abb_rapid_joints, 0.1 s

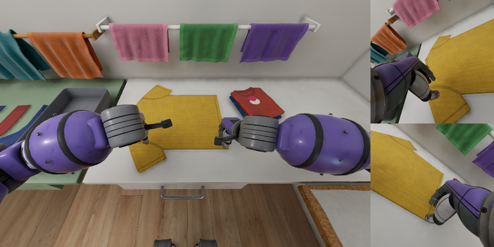R joints 84 55 -82 132 26 -80 80, 437 -145 851, 0 0 -100, 100 0 0, 30, tips 15 25 124, 21 69 126, 4 69 125, -12 70 122. L joints 74 44 -65 135 24 -111 92, 427 143 889, 1 0 -100, -92 -39 -1, 29, tips 15 -25 124, 21 -69 126, 4 -69 125, -12 -70 122. Torso joints 415. Base. Head 0 52. Camera 167 0 1289, 62 0 -78, 0 -100 0
T_ROB_R: MoveAbsJ [83.8,55.2,-81.9,132.2,26.2,-80.3,80.1], vmax, fine, tool0;
T_ROB_R: g_MoveTo 29.6;
T_ROB_R: Set_thumb [15.0,24.6,124.2];
T_ROB_R: Set_index [20.9,69.1,125.6];
T_ROB_R: Set_middle [4.1,69.3,125.2];
T_ROB_R: Set_ring [-12.4,70.2,121.7];
T_ROB_L: MoveAbsJ [74.0,43.6,-64.7,135.4,24.2,-111.0,91.5], vmax, fine, tool0;
T_ROB_L: g_MoveTo 29.3;
T_ROB_L: Set_thumb [15.1,-24.9,124.2];
T_ROB_L: Set_index [20.9,-69.2,125.6];
T_ROB_L: Set_middle [4.1,-69.2,125.2];
T_ROB_L: Set_ring [-12.3,-69.7,121.6];
Set_torso [414.8];
Set_base [0.0,0.0,0.0];
Set_head [0.0,51.7];

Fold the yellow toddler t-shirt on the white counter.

T_ROB_R: MoveAbsJ [83.1,55.0,-82.2,131.8,25.3,-79.8,80.3], vmax, fine, tool0;
T_ROB_R: g_MoveTo 30.0;
T_ROB_R: Set_thumb [15.1,24.3,124.3];
T_ROB_R: Set_index [20.9,69.3,125.7];
T_ROB_R: Set_middle [4.1,68.9,125.4];
T_ROB_R: Set_ring [-12.5,70.8,121.8];
T_ROB_L: MoveAbsJ [70.0,44.2,-66.9,137.9,19.8,-112.7,95.5], vmax, fine, tool0;
T_ROB_L: Set_thumb [15.2,-24.5,124.3];
T_ROB_L: Set_index [20.9,-69.1,125.6];
T_ROB_L: Set_middle [4.1,-68.8,125.4];
T_ROB_L: Set_ring [-12.4,-69.6,121.7];
Set_head [0.0,51.8];
